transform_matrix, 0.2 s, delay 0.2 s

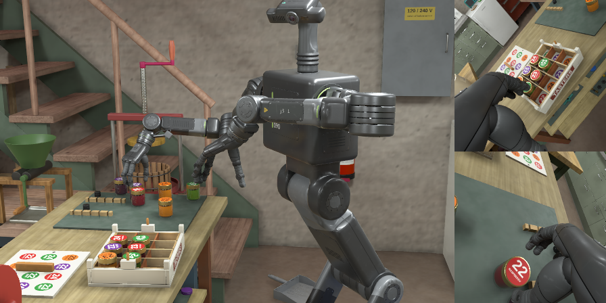R 341 -599 103, 0 0 -100, 90 44 0, 64, tips 15 7 124, 24 86 125, 6 86 125, -10 40 66, -21 39 59. L 346 147 292, 0 0 -100, -57 82 0, 96, tips 15 12 123, 21 -106 124, 4 -106 125, -13 -107 122, -28 -104 102. Base. Camera 1010 1564 740, -42 -88 -23, -90 44 -2
right matrix: -0.439 0.899 0.002 0.341 0.899 0.439 -0.001 -0.599 -0.002 0.002 -1.000 0.103; gripper: 0.064; thumb: 0.015 0.007 0.124; index: 0.024 0.086 0.125; middle: 0.006 0.086 0.125; ring: -0.010 0.040 0.066; little: -0.021 0.039 0.059
left matrix: -0.821 -0.571 0.000 0.346 -0.571 0.821 0.001 0.147 -0.001 0.001 -1.000 0.292; gripper: 0.096; thumb: 0.015 0.012 0.123; index: 0.021 -0.106 0.124; middle: 0.004 -0.106 0.125; ring: -0.013 -0.107 0.122; little: -0.028 -0.104 0.102
base: 0.000 0.000 0.000

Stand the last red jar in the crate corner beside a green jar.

right matrix: -0.438 0.899 0.002 0.343 0.899 0.438 -0.001 -0.597 -0.001 0.002 -1.000 0.094; gripper: 0.065; ring: -0.010 0.040 0.065
left matrix: -0.821 -0.571 -0.001 0.346 -0.571 0.821 0.001 0.147 0.000 0.001 -1.000 0.292
